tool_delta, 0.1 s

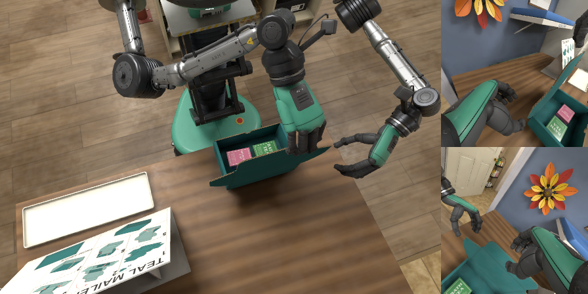R 165 486 219, 4 99 -11, 49 -11 -86, 28, tips 15 26 125, 21 68 126, 4 69 125, -12 70 122, -27 72 110. L 321 633 226, -70 71 9, 11 -1 99, 46, tips 15 -16 124, 21 -77 126, 4 -78 125, -12 -78 121, -27 -80 109. Base. Camera 1598, 1 93 37, 100 -1 0

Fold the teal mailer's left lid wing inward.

R513513502499501500501t500499500i500501501m500500500r500500500l500500500 L498482504503501498499t500500500m500500500l500500500 B500500500
